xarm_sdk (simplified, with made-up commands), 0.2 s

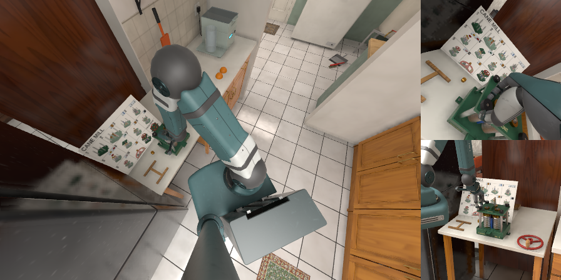R 416 255 185, 6 -4 -100, 77 64 2, 17, tips 16 24 125, 16 69 125, 7 45 69. Base. Camera -2 152 929, 41 -15 -90, -35 -94 0
arm.set_servo_cartesian([415.9, 255.4, 184.8, 178.8, 4.1, 129.4])
arm.set_gripper_position(155)
arm.move_thumb(15.9, 24.3, 124.6)
arm.move_index(16.5, 68.9, 125.2)
arm.move_middle(6.6, 44.6, 69.5)
base.move(0.0, 0.0, 0.0)

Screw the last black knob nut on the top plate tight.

arm.set_servo_cartesian([415.8, 255.1, 185.0, 178.7, 4.1, 129.4])
arm.set_gripper_position(99)
arm.move_thumb(-0.6, 29.9, 124.6)
arm.move_index(31.8, 63.3, 125.2)
arm.move_middle(6.5, 44.6, 68.7)
